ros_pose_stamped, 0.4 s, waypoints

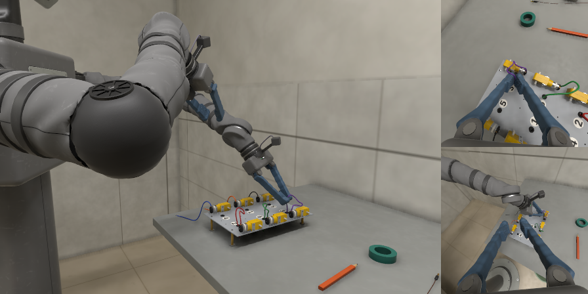R 471 59 353, 39 68 -61, 87 -50 0, 26. L 694 144 88, 55 -31 -77, -67 -72 -19, 1. Camera 441 -742 402, 6 98 -17, 100 -7 0
right_pose: {position: {x: 0.4711, y: 0.0591, z: 0.3525}, orientation: {x: -0.777, y: -0.451, z: -0.380, w: 0.220}}
right_gripper: {position: 0.0260}
left_pose: {position: {x: 0.6944, y: 0.1436, z: 0.0883}, orientation: {x: 0.864, y: -0.374, z: 0.336, w: 0.035}}
left_gripper: {position: 0.0008}

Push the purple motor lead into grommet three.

left_pose: {position: {x: 0.6954, y: 0.1453, z: 0.0685}, orientation: {x: 0.865, y: -0.376, z: 0.329, w: 0.051}}
left_gripper: {position: 0.0000}
